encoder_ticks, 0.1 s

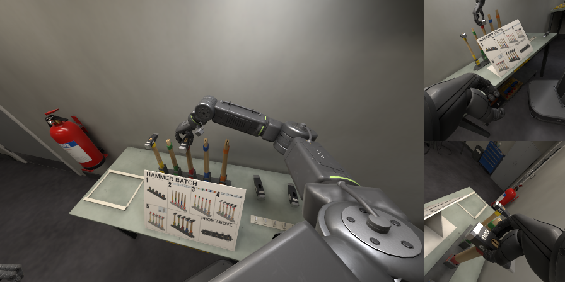R joints 67 42 -65 95 75 -63 -5, 572 -119 330, 2 -1 -100, 62 79 0, 24, tips 13 20 105, 20 56 106, 5 56 106, -8 35 48, -18 34 44. L joints 16 90 -44 87 136 -67 -71, 341 443 236, -34 -18 -92, -57 82 4, 23, tips 13 -21 105, 20 -58 105, 5 -57 105, -8 -34 55, -18 -33 49. Torso joints 808. Base. Head -25 44. Camera 129 -34 761, 65 -31 -70, -43 -90 0
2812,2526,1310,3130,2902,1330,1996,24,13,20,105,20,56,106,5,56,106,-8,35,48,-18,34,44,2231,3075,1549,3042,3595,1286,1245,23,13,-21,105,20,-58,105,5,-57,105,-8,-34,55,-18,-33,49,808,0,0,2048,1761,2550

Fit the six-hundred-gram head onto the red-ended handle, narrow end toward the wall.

2812,2527,1311,3131,2902,1329,1996,11,13,22,104,20,55,105,5,55,105,-8,35,47,-18,35,43,2230,3075,1548,3042,3596,1287,1245,23,13,-22,105,20,-58,105,5,-57,105,-8,-34,55,-18,-33,49,808,0,0,2048,1761,2550
